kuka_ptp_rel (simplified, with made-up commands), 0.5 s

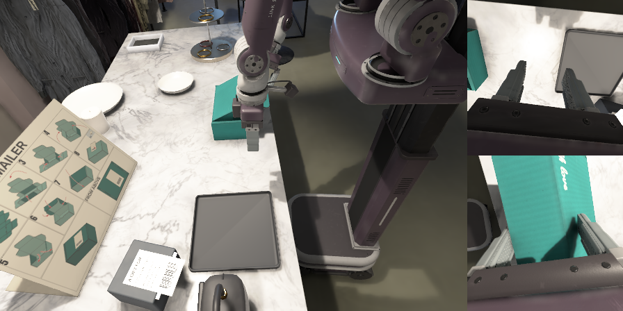R joints 0 10 76 92 127 37 -46, 381 -81 124, 39 48 -79, 89 4 46, 94. L joints 11 21 32 112 1 14 -10, 366 246 178, 1 0 -100, -2 100 0, 56. Torso joints 934. Base. Camera 325 761 663, 13 -68 -73, -99 -10 -8

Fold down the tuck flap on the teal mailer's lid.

R: PTP_REL {A1 0.67, A2 -1.67, A3 -0.03, A4 0.67, A5 -0.93, A6 0.68, A7 -1.28}
L: PTP_REL {A1 -14.78, A2 13.88, A3 -6.29, A4 -18.56, A5 -2.46, A6 8.47, A7 20.38}
L: GRIP(93.5)
